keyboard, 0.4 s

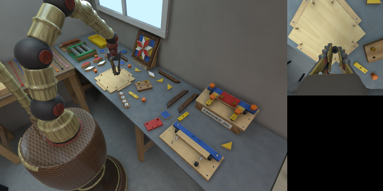R -214 711 962, -1 100 2, 100 1 -4, 17. Base. Camera 820, -1 71 70, 100 1 0

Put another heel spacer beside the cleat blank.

> d52 s79 x10
